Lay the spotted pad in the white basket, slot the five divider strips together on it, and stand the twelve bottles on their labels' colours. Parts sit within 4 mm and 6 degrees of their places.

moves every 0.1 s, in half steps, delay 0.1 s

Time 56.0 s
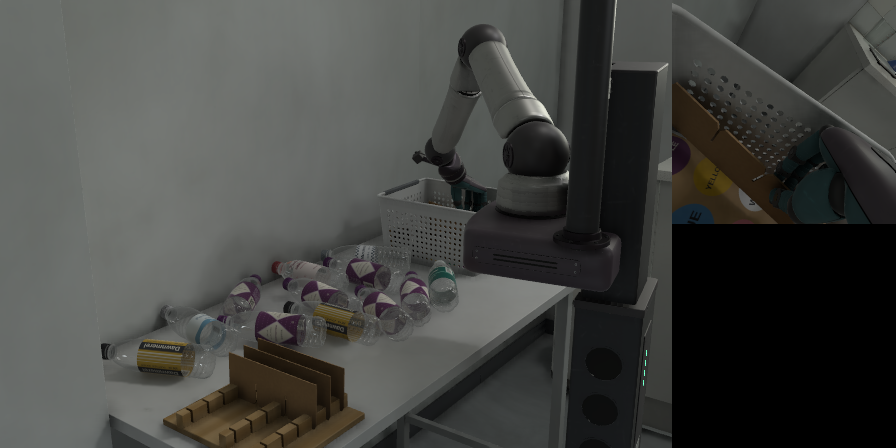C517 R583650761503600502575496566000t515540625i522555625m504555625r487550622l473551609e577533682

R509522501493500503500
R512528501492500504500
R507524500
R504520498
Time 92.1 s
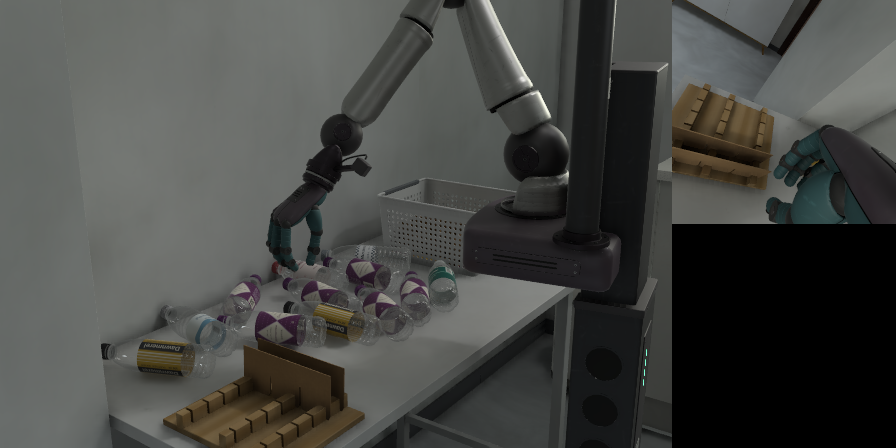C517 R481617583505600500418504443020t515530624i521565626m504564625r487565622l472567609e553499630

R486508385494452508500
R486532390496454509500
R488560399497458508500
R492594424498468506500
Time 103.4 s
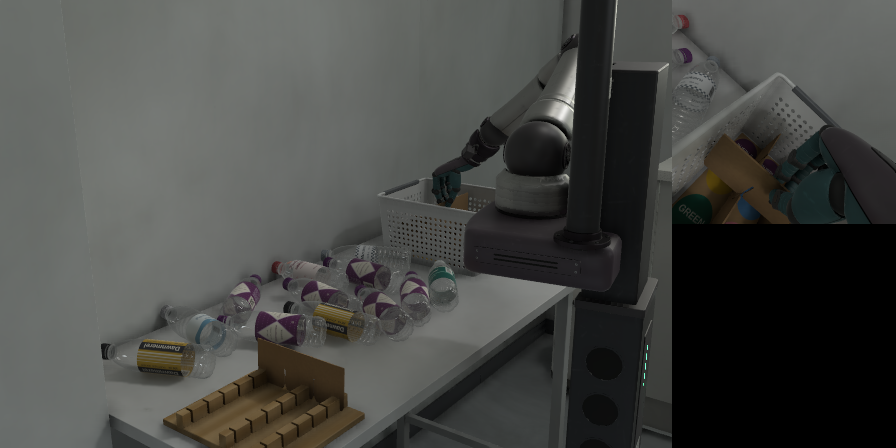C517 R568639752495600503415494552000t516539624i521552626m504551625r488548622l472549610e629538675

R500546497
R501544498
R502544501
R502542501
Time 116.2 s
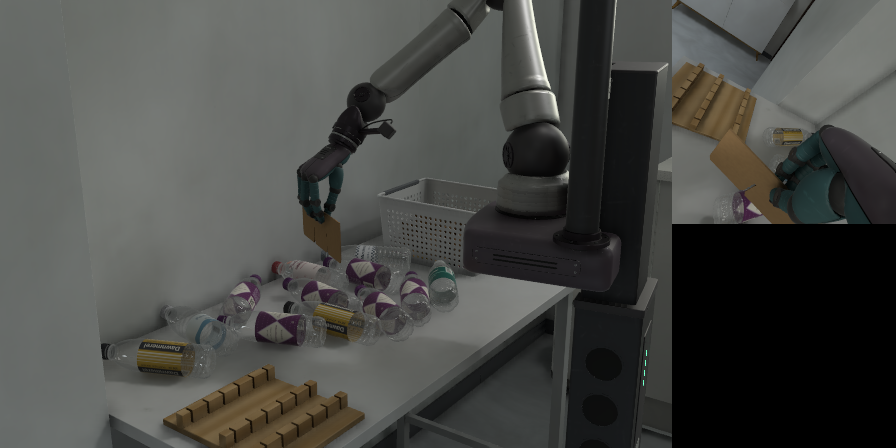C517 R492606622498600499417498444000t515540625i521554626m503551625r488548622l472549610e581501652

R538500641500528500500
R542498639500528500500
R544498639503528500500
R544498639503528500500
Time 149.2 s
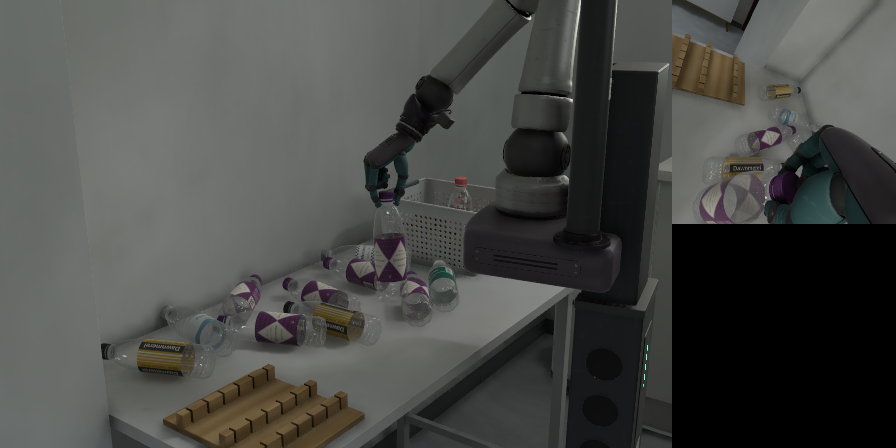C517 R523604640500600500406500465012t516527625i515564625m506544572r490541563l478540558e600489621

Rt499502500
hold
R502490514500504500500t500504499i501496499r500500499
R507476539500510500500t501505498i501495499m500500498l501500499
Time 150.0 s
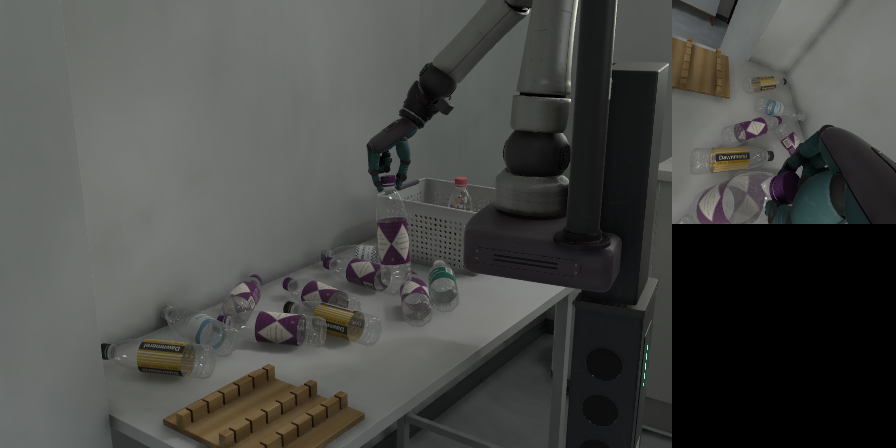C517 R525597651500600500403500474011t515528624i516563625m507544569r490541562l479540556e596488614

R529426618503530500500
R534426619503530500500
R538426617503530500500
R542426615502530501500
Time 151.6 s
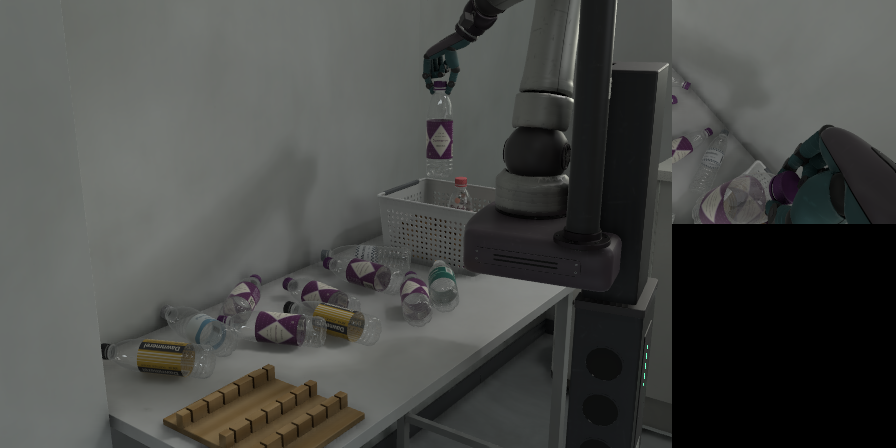C517 R562560726501600506411498546011t515528624i516563625m507544569r490541561l479540555e603491627

R609500589504536498500
R613500582504534498500
R617502577504534498500
R619502574504532498500
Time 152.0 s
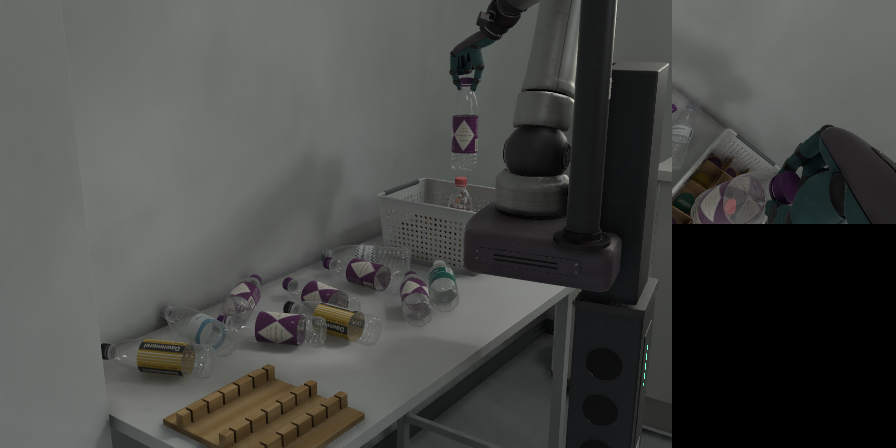C517 R580560740503600507422498562011t515528624i516563625m507544569r490541561l479540555e607494635

R613504565504530498500
R599502554503526500500
R571502538503520500500
R539500520
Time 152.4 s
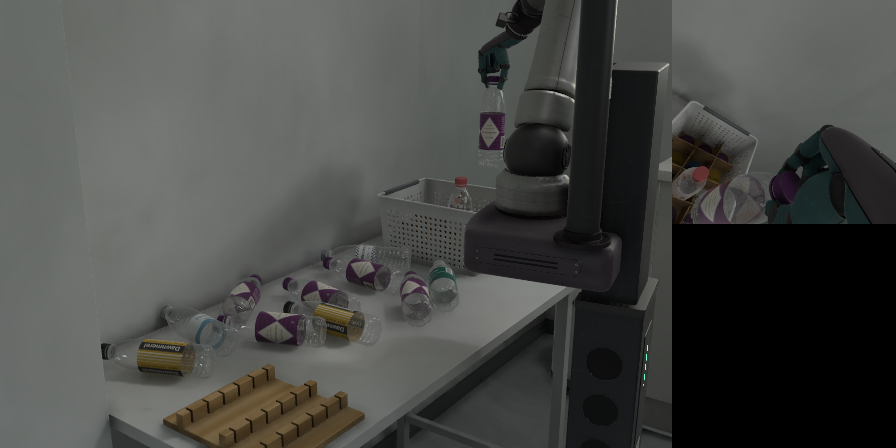C517 R599560751505600507433498575011t515528624i516563625m507544569r490541561l479540555e612498641

hold
hold
hold
hold
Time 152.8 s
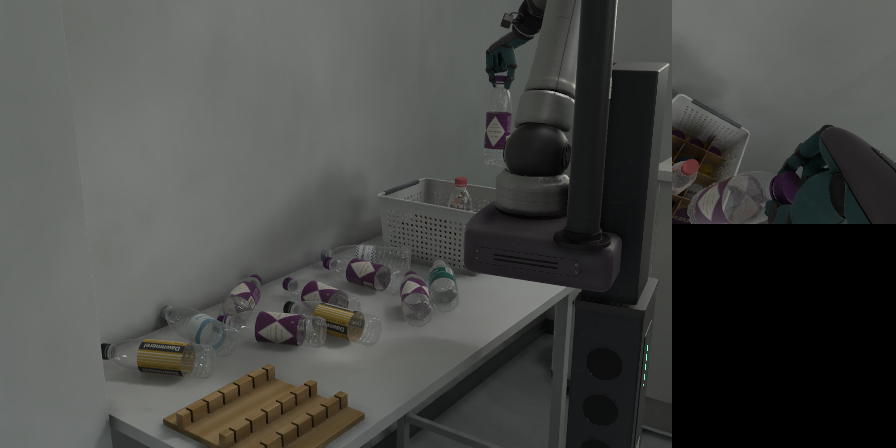C517 R602561753505600508436497577011t515528624i516563625m507544569r490541561l479540555e613499643

hold
R498498496
hold
R498498496
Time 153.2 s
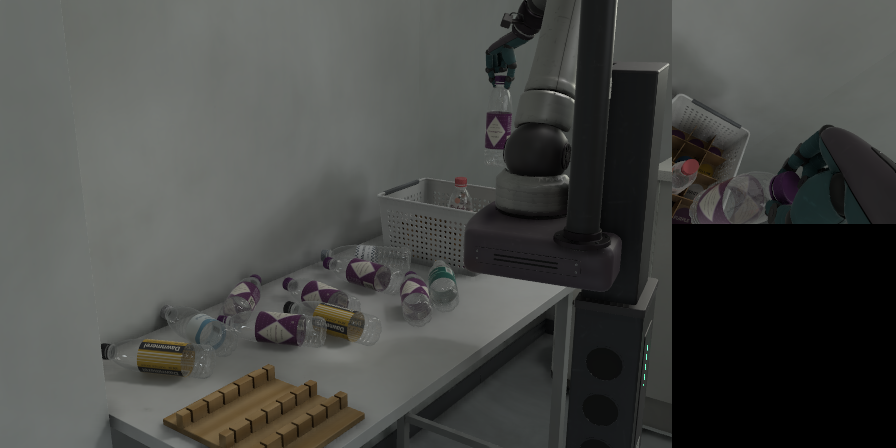C517 R602561753505600508436497577011t515528624i516563625m507544569r490541561l479540555e613499643

hold
hold
hold
hold
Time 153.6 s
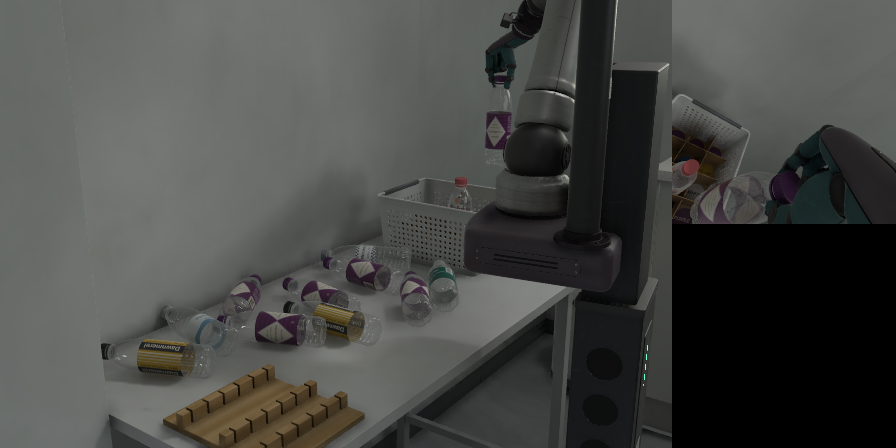C517 R602561753505600508436497577011t515528624i516563625m507544569r490541561l479540555e613499643

hold
R497526498505500496500
R495554497507500493500
R495590497507500493500
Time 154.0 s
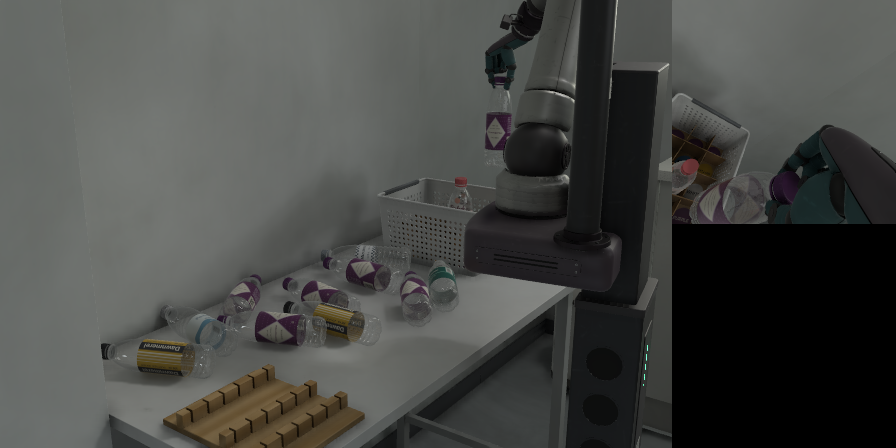C517 R602562753506599509436497577011t515528624i516563625m507544569r490541561l479540555e613499643

R497610498
R500624497
R500628497
R500620497e536532532
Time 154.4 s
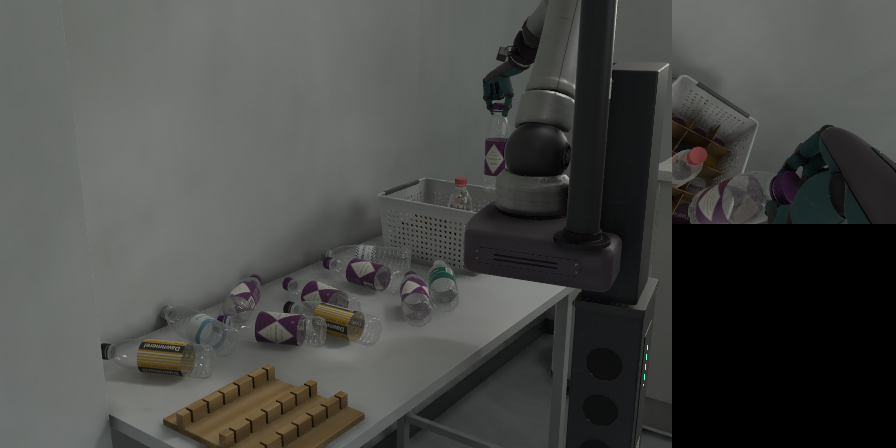C517 R601581753509599511436497577011t515528624i516563625m507544569r490541561l479540555e614500645

R500606497
R501592498
R500582497
R500584497
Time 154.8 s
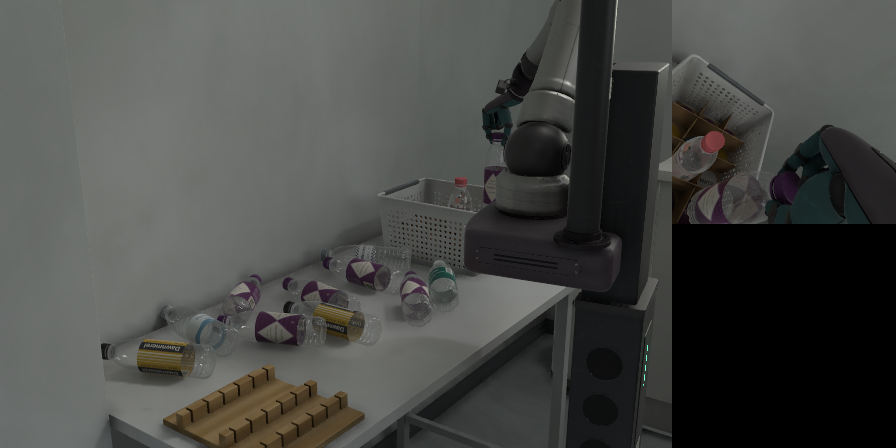C517 R601599753509599511436497577011t515528624i516563625m507544569r490541561l479540555e620506650

R500588497
R500588497
R500580497
R500564497t502505499i500496499r500501499
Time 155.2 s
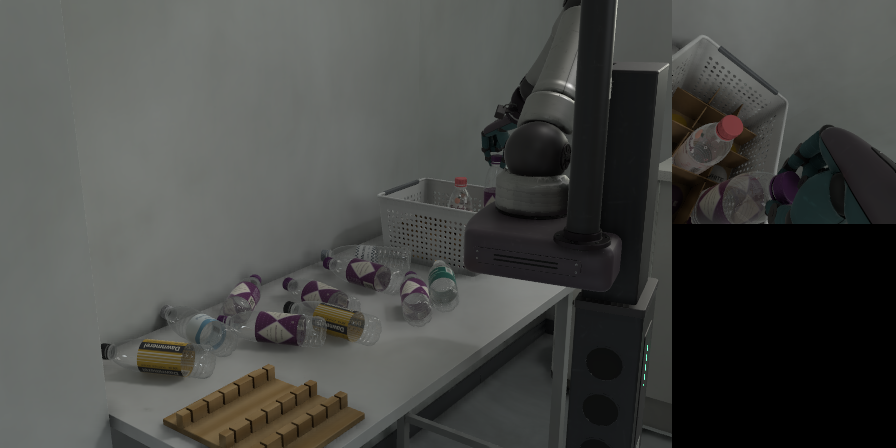C517 R601613753509599511436497577011t515528624i516563625m507544569r490541561l479540555e624512655

R500548497t501504500i500497500
R500526497t500501500i500499500r499500500
R500512497t499499500i500501500r500499501
Rt499496500i500503500
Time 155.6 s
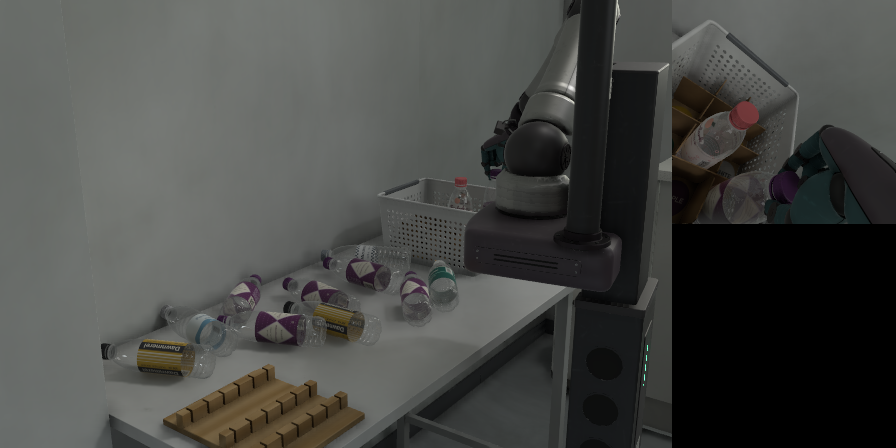C517 R601621753509599512436497577012t516527624i515564626m507544569r490541561l479540555e627516659

Rt499495500i500505500
Rt500491500i500510500m500500502r500500502l500500502
Rt500495500l500499502
Rt500497500m500500502r500500502l500499503
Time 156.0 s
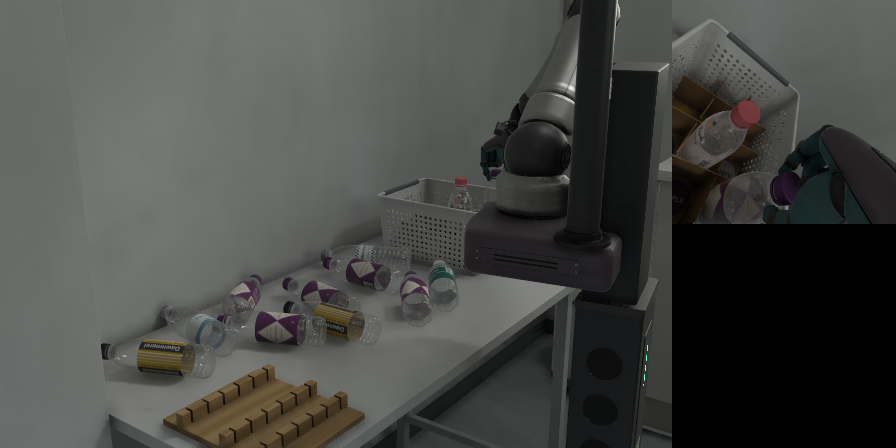C517 R601621753509599512436497577022t515521624i515572626m507544569r490540562l479540556e627517659

Rm500500504r500500502l500500502
Rr500500502
Rr500500502l500500501
hold
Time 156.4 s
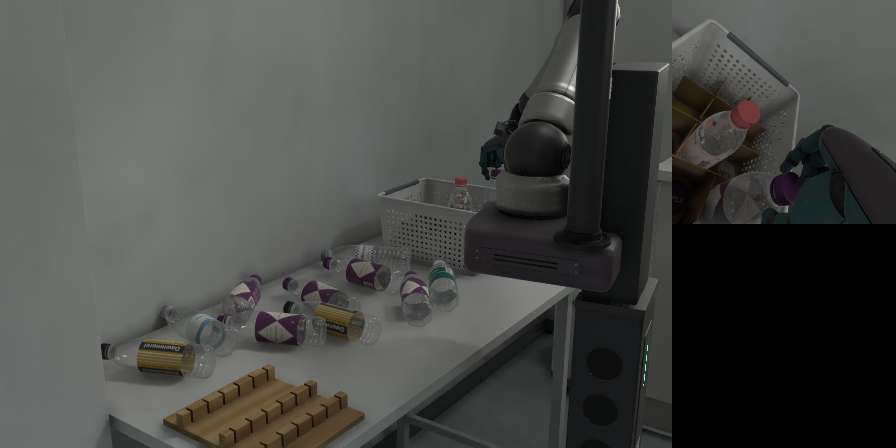C517 R601621753509599512436497577025t515519624i515575626m507544574r490540565l478539559e627517659

hold
R498466499t500498500i500501499
R493436493500498500500
R468422473500488500500i500501500
R437436444498474499500
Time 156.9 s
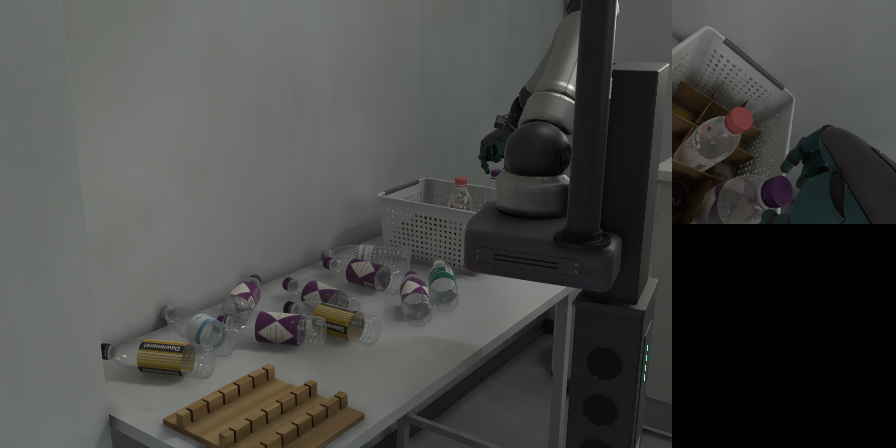C517 R601615753509599512436497576027t515518624i515576625m507544574r490540566l478539559e626514658

R410460422498462499500
R397482410496456499500
R393494405496454499500
R390498403496454499500
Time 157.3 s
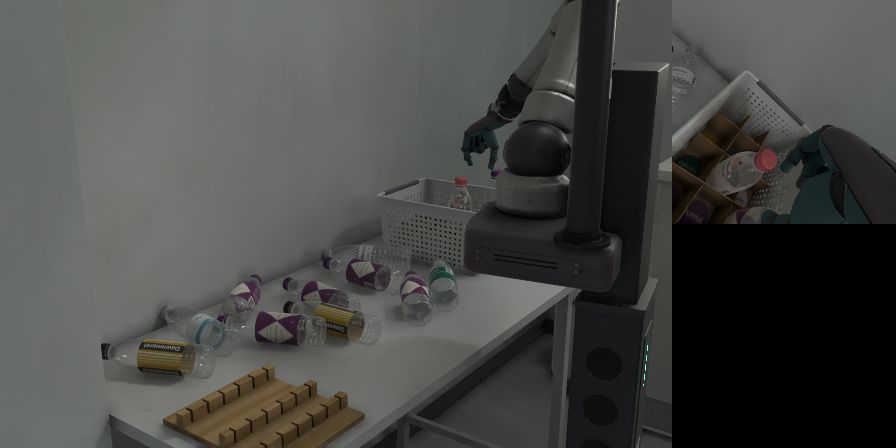C517 R587609741507599512421498562028t515517624i515576625m507544574r490540566l478539559e624508651

R390498403496454499500
R388500402496454499500
R390502403496454499500
R390506403496454499500
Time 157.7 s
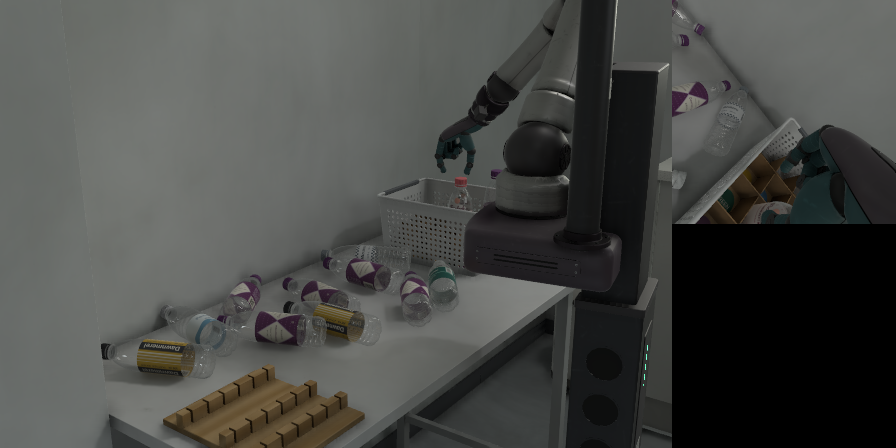C517 R568609725505599511408500539028t515517624i515576625m507544574r490540566l478539559e622505647

R390510403496452499500
R390516406494452498500
R392526407494452498500
R393532408496454499500
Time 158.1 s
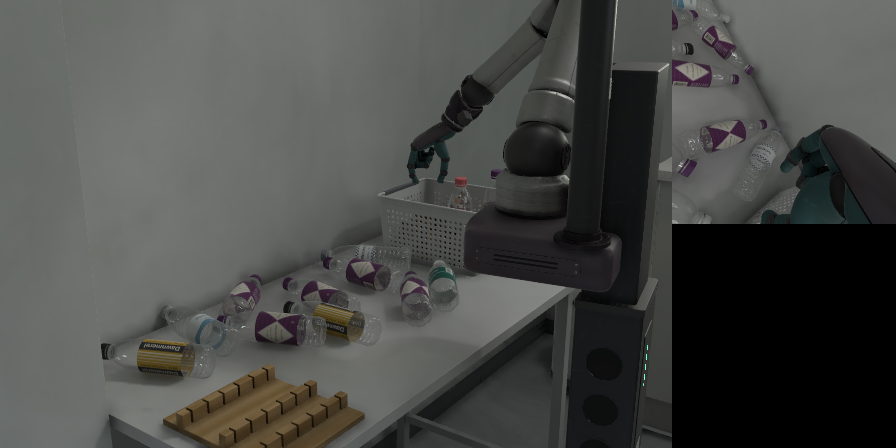C517 R550611710503599510401501513028t515517624i515576625m507544574r490540566l478539559e619504649

R395540407496454499500
R396542408496454499500
R393544408496454499500
R395544409496454499500
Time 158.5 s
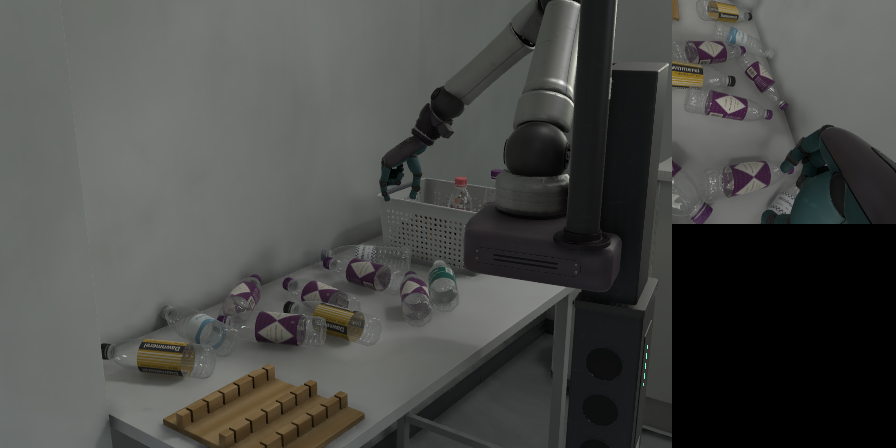C517 R532618694501600508401502486028t515517624i515576625m507544574r490540566l478539559e613507656

R395544409496454499500
R395542409496454499500
R396544408496454499500
R396544408496454499500
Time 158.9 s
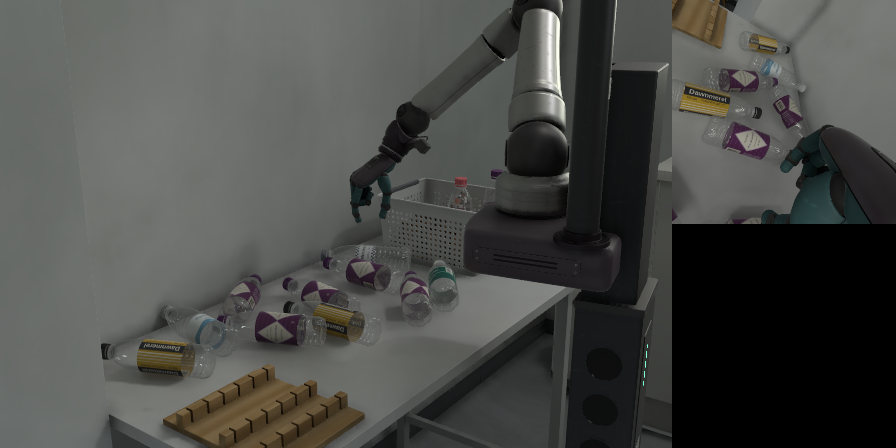C517 R514625679500600505408502460028t515517624i515576625m507544574r490540566l478539559e601513667

R396544408496454499500
R395544409496454499500
R396544408496454499500
R397546410497456500500e376560520
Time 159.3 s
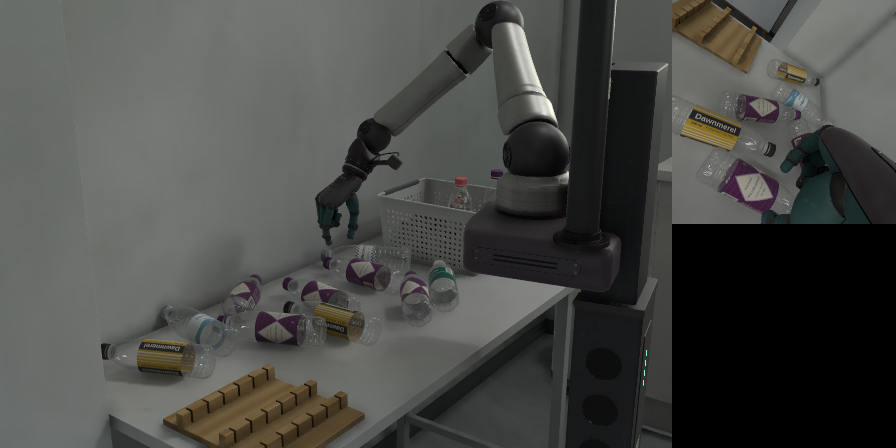C517 R497633664500600503422502437028t515517624i515576625m507544574r490540566l478539559e584521675

R406558415497458500500e378568514
R415572426497462500500
R442582447497472500500
R466578469
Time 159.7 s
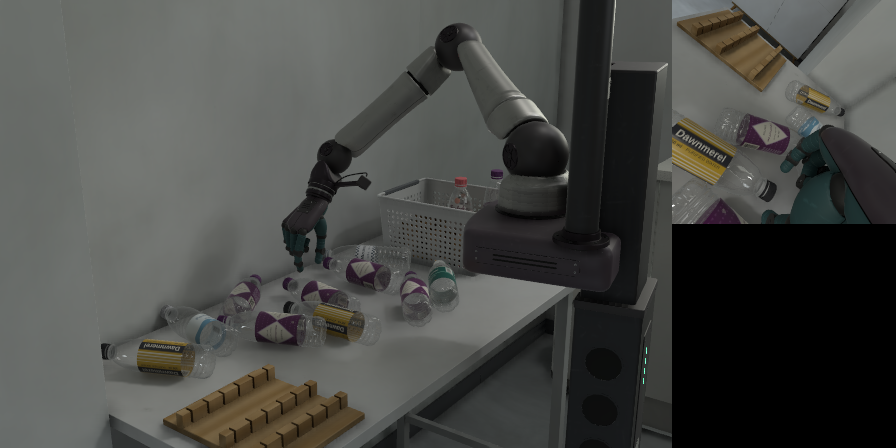C517 R481643651500600501439501420028t515517624i515576625m507544574r490540566l478539559e564532678

R488556486500494500500
hold
hold
hold
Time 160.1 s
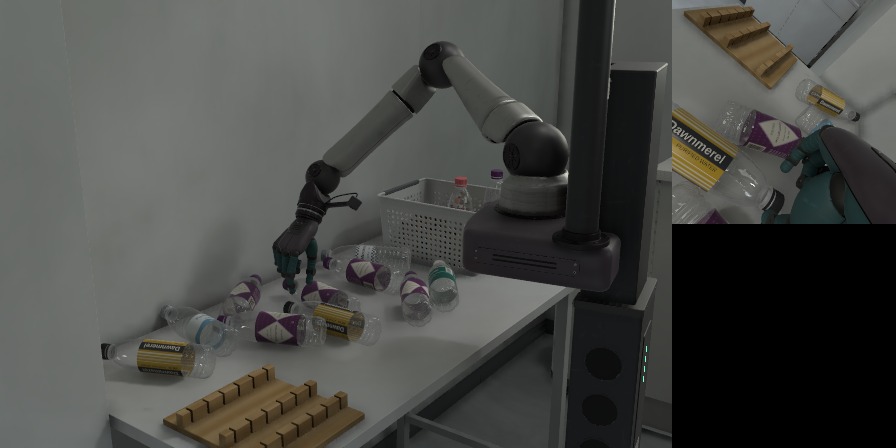C517 R478652648501600500443500418028t515517624i515576625m507544574r490540566l478539559e556541680

hold
hold
hold
R504498501
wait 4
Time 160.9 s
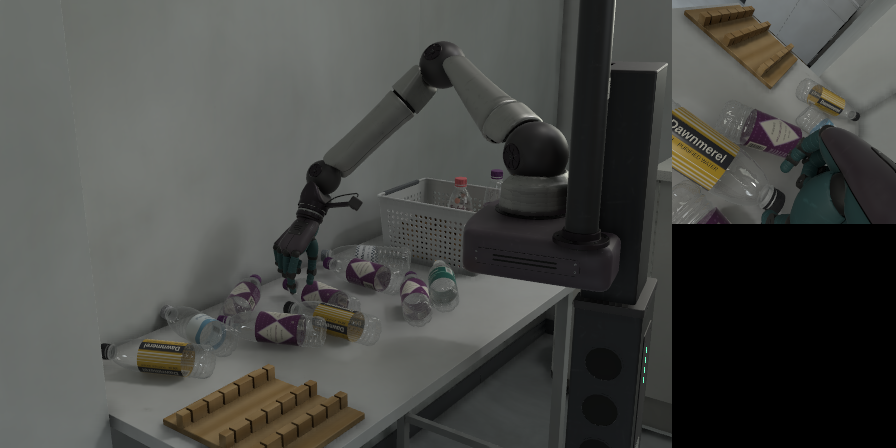C517 R478652648500600500443500418028t515517624i515576625m507544574r490540566l478539559e556541680

R493518500500502500500t500501500i500499500
R486538500500504500500
R482554497t500505500i500495500
R485556497500504500500t500502500i500498500
R492554497t500504500i500496500
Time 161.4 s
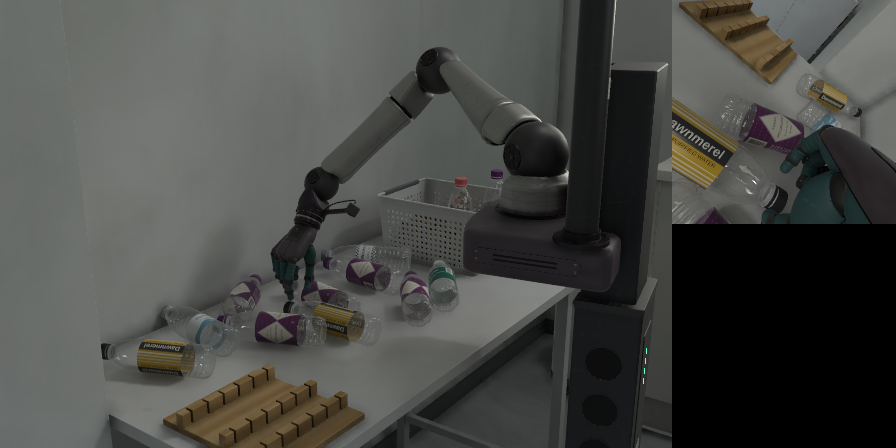C517 R476657648501600500442500419025t515519624i515575625m507544574r490540566l478539559e554545680

R496548499t500500501i500501500
R501534498t500499500
Rt500499500i500501500
hold
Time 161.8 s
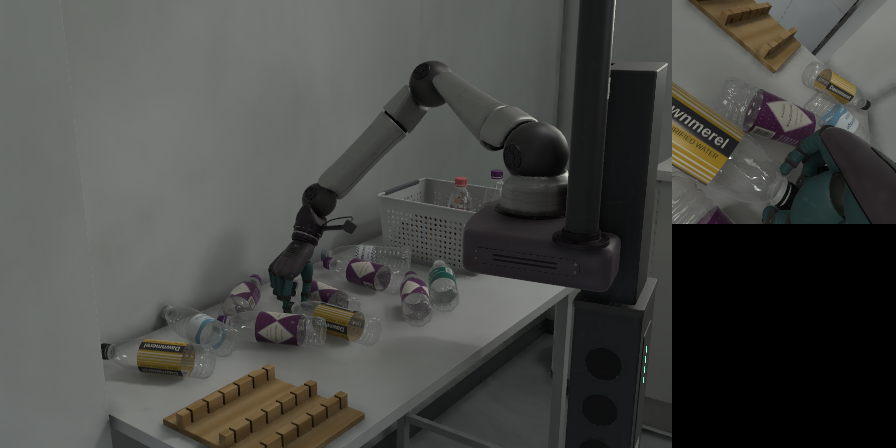C517 R475665648501600500441500419023t515521625i515573626m507544574r490540566l478539559e551552681

Rt500505500i500495500
hold
Rt500505500i500495500
Rt500504500i500495500
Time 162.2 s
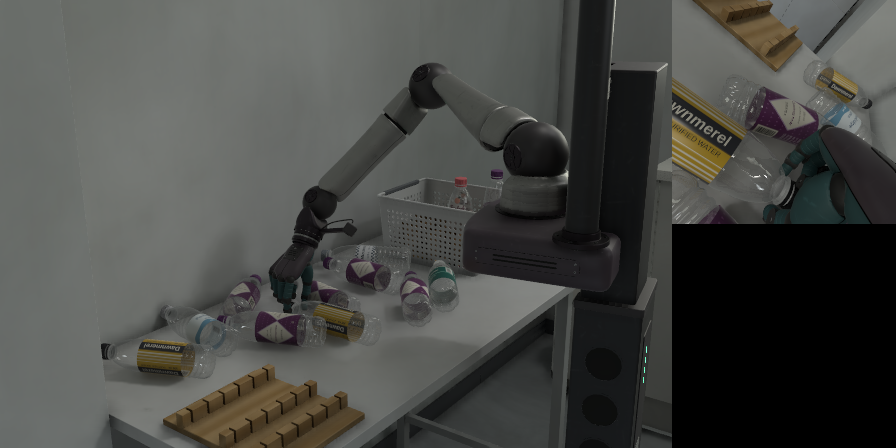C517 R475666648501600500441500419018t515524624i515570626m507544574r490540566l478539559e551552681

Rt500504500i500495500
Rt500504500i500495500
Rt500504500i500494500
Rt500503499i500496499
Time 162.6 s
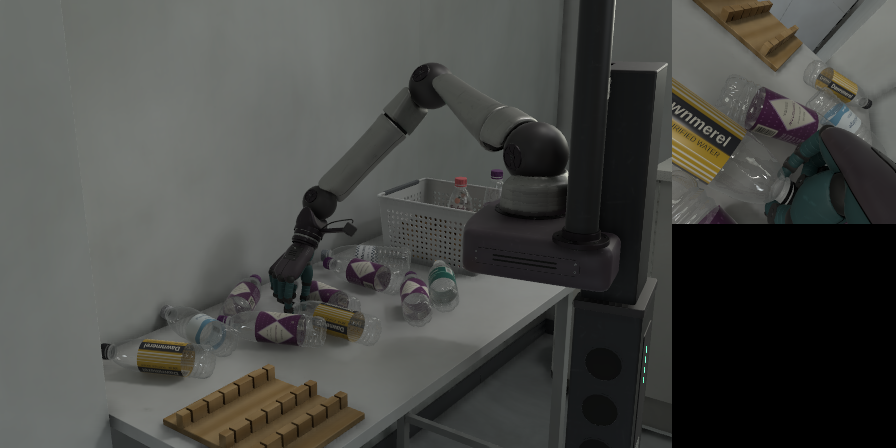C517 R475666648501600500441500419012t515528625i515565626m507544574r490540566l478539559e551552681

Rt500506498i501493498m500500497r500500498l501500498
Rt500507498r500500497
Rt500509498i501492498m500500497l501501497
Rm500500497r500500497
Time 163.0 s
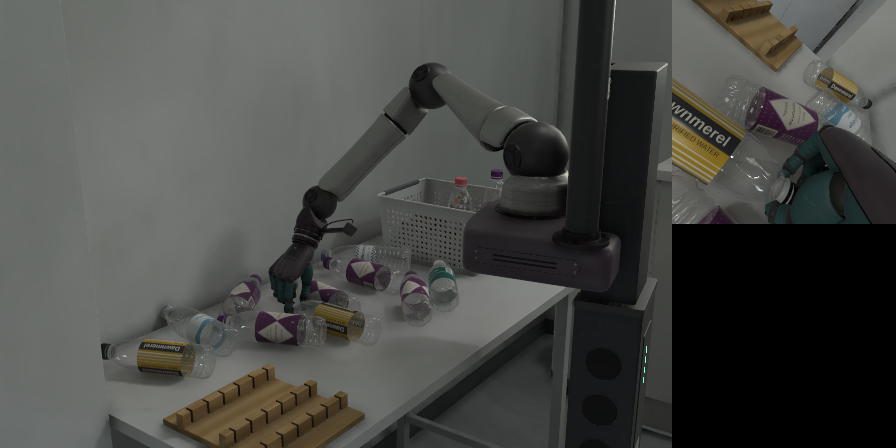C517 R475666648501600500441500419011t515528624i515564626m507544572r491540564l479539558e551552681

Rm500500497r500500497l500500498
Rm500500497l500500498
Rm500500497r499500497l500500498
hold
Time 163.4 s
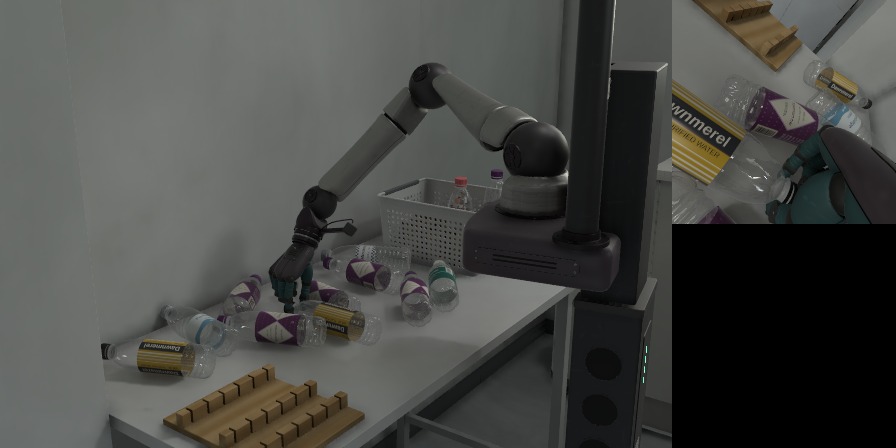C517 R475666648501600500441500419010t515529624i515564626m507544567r490540560l479540554e551552681

Rm500500497r500501498l500501498
R505482496t501506499i501494499m500500499l500501499
R514454490t501505499r500501500l500501500
R524422483m500500502l500500501
R534400475r500500502
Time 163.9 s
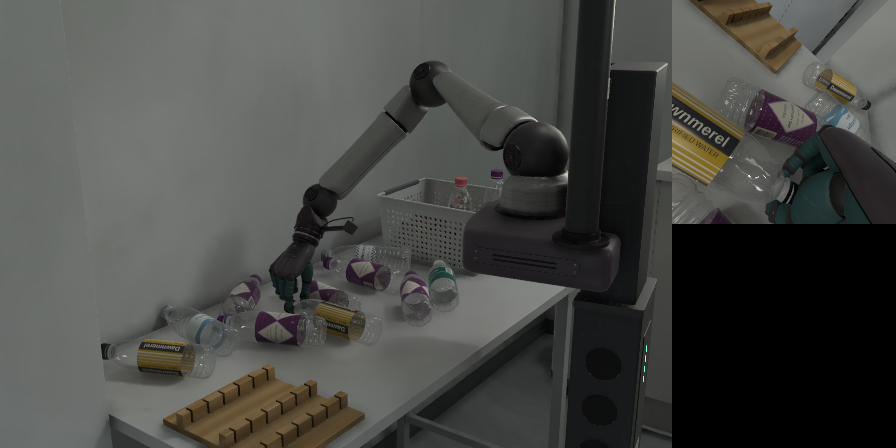C517 R475663648501600500441500419011t515528624i515564626m507544565r490541558l478541553e551550681

R545390468i500495498m500500502l501499502
R555388460t500504500i500496499m499500502r500500502
R561392458m499500502
R564394454t500503499m500500502r500500502l500500502
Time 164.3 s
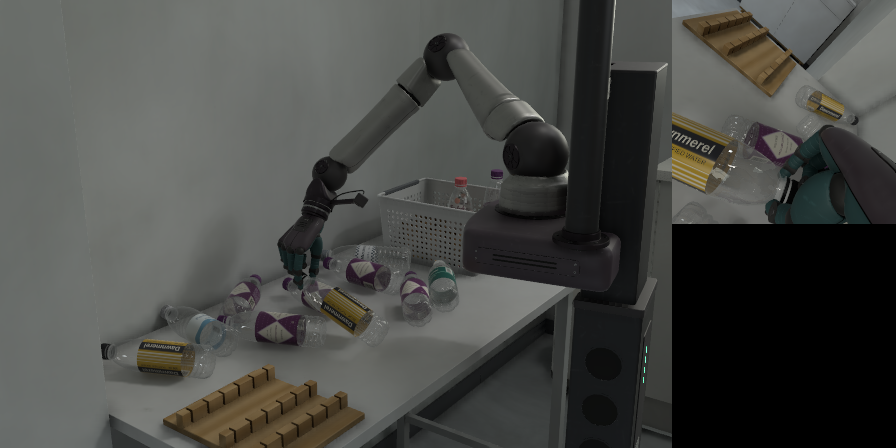C517 R482646643500600500441500419011t515528625i515564626m507544568r490541561l479540555e559535678

R560392456t500503499m500500502
R555388460m500500502
R547384464i501497499m500500502r500500501
R542380468
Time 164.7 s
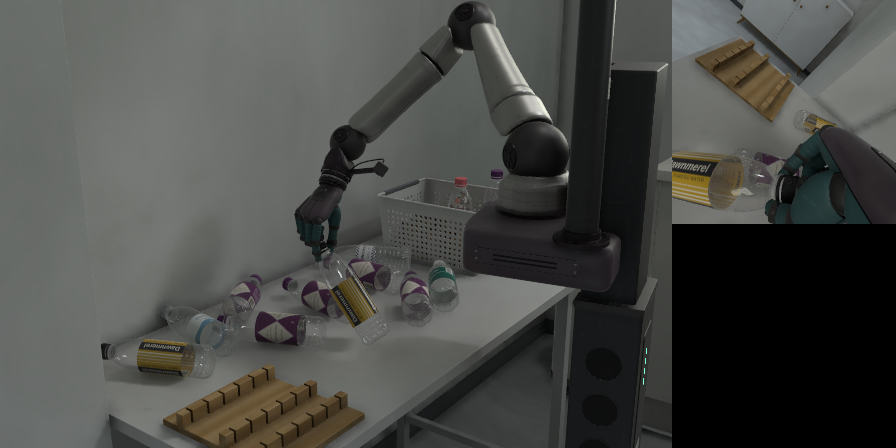C517 R492628636500600500441500419011t515528625i515564626m506544570r490541562l479540557e571519671

R537386472l500499501
R532398479m500500501r500500501
R524424483
R514456490
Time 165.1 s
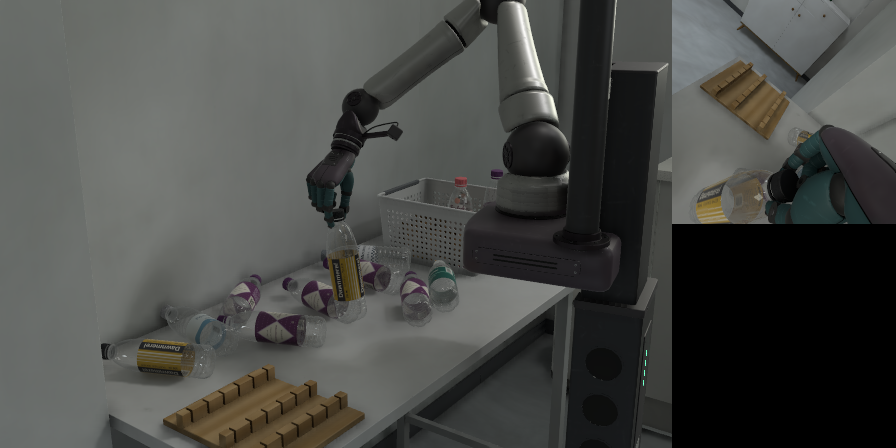C517 R498609631500600500441500419011t515528625i516564626m507544571r490541563l478539557e583507661

hold
hold
hold
R516486526500506500500t500505499i500496499e522488486
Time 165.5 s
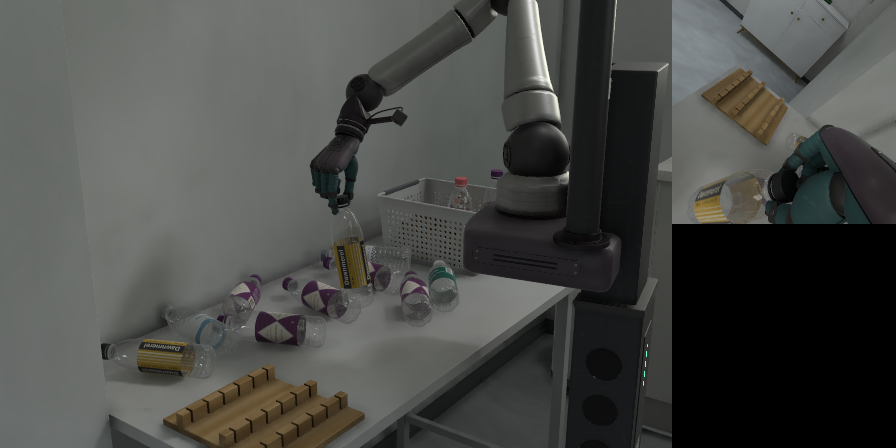C517 R499604630501600500441500419011t515528625i516564626m507543572r490541564l478539558e586504657

R531470553502512501500t500506499i500495499m500500499r500500499l501501499
R548452585503520502500i500494499m500500498r500500498
R558444602503524502500t501505499l500501498
R561440611503526502500m500500498r499500498
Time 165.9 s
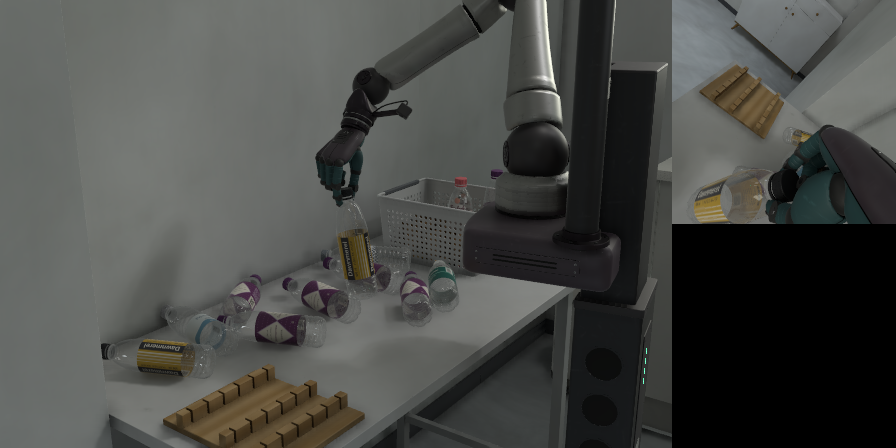C517 R503600637500600501437501423010t515529625i515564626m507543571r490541563l479540557e592501654

R562440617503528502500
R562438617503528502500
R563438615502528501500
R563436615502528501500
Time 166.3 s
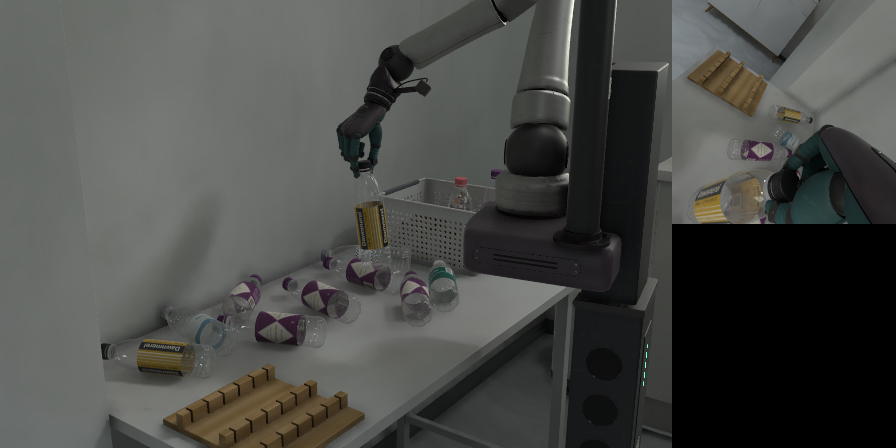C517 R513590656499600503425501434010t515529625i515563626m507544569r490541561l478540556e604498645

R563438615503526500500
R563438615504526501500
R563438615504526501500
R563438615503528502500
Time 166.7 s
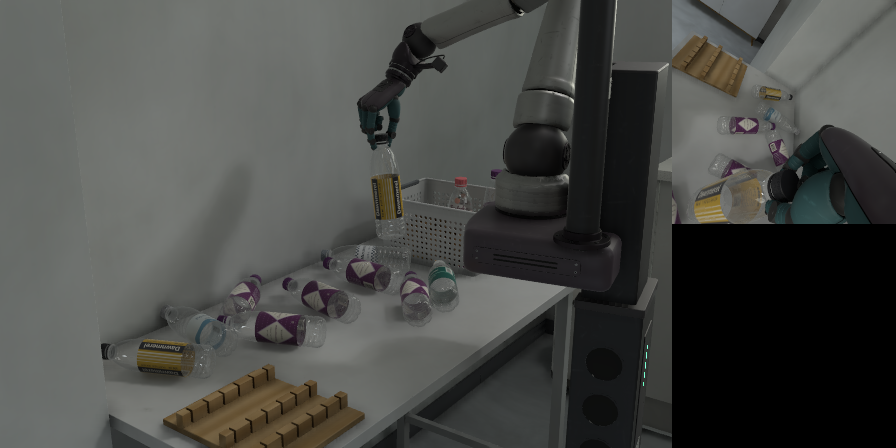C517 R523580675498600504416501446010t515529625i515563626m507544569r490541561l478540556e610497640

R562438617503528502500
R562438617503528502500
R561438616504528501500
R562444617503528500500
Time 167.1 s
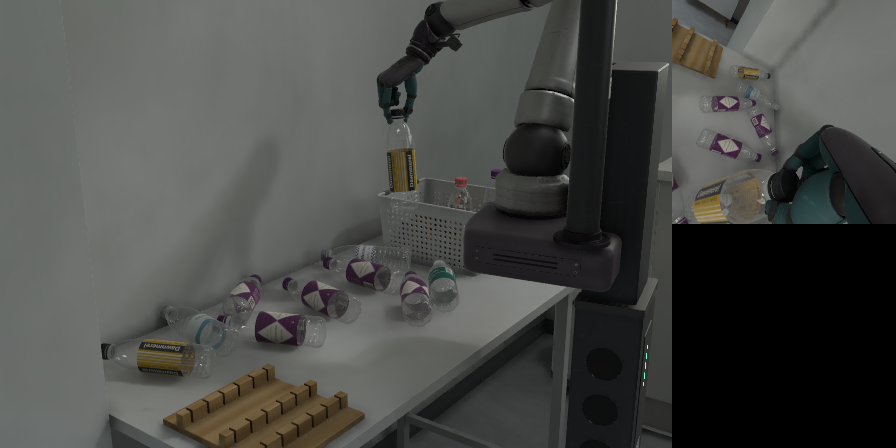C517 R533570695498600506408500460010t515529625i515563626m507544569r490541561l478540556e613497640

R564450618503528500500
R566464622503528502500
R568476623503528502500
R568488626504528501500
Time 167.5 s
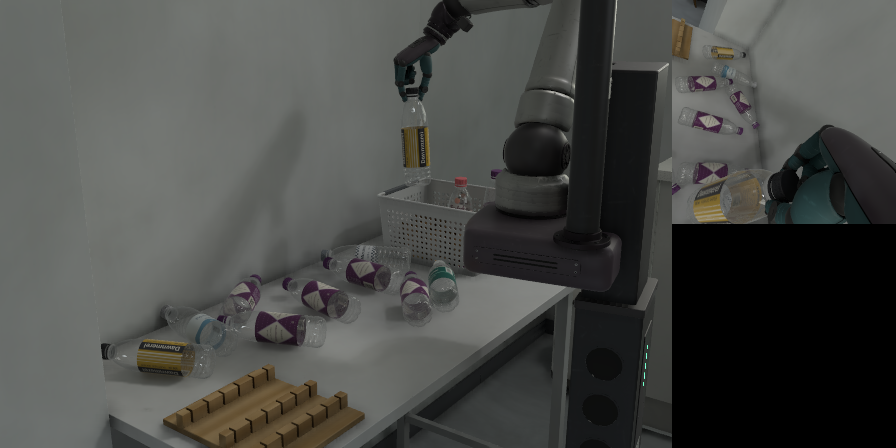C517 R544561715498600508403500476010t515529625i515563626m507544569r490541561l478540556e614501645

R568496626504528501500
R567500628504528501500
R568502626504528501500
R568502626503526502500
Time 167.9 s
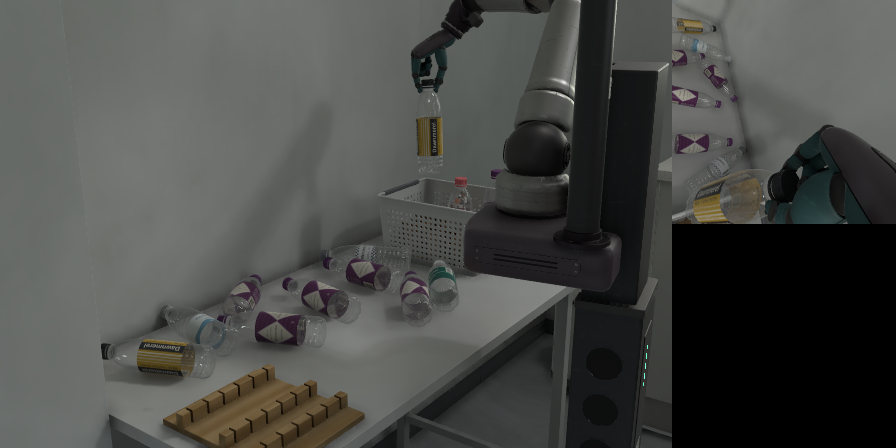C517 R555560736499599510400500492010t515529625i515563626m507544569r490541561l478540556e615507655

R568502626504528501500
R566500625504528501500
R565500624504528501500
R558500609504524501500
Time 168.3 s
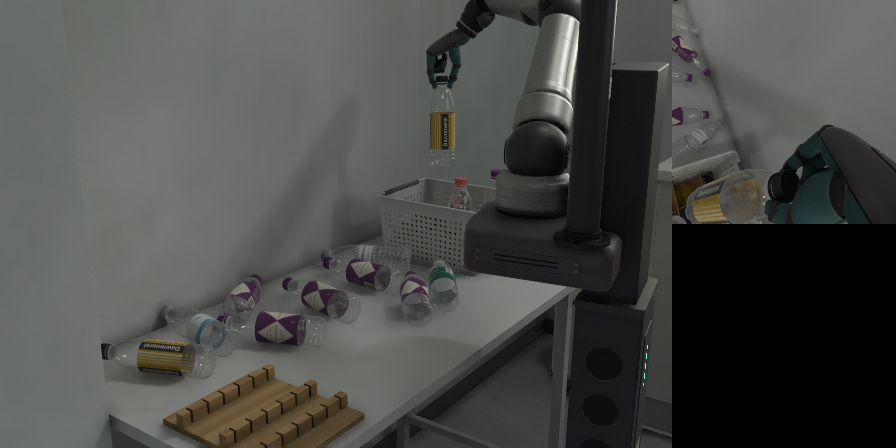C517 R567560758500599512400499507010t515529625i515563626m507544569r490541561l478540556e613518668

R547500589504520501500t499505499m500500499l501500499
R531500553
R514498525
hold
